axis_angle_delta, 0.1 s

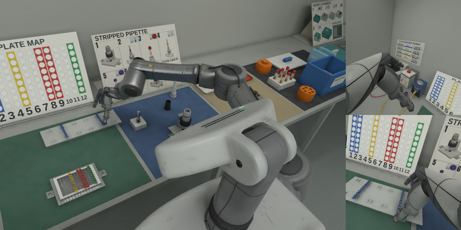R 747 -5 53, -1 41 -91, 100 0 -1, 64, tips 10 -4 134, 16 106 136, 7 47 80, -11 43 71. L 476 394 390, 77 -14 -62, -40 -86 -31, 104, tips 9 10 133, 25 -112 135, 6 -113 135, -11 -113 131. Base. Camera -60 221 765, 61 -45 -65, -51 -85 11

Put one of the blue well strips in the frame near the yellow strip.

right position: -0.1 0.0 -0.6; rotation: 0.25 -0.76 -0.60 0.2; gripper: 6.4; thumb: 0.0 0.0 0.0; middle: 0.0 0.0 -0.1; ring: 0.0 0.0 0.0
left position: 0.0 0.0 0.0; rotation: 0.86 -0.52 -0.02 0.1
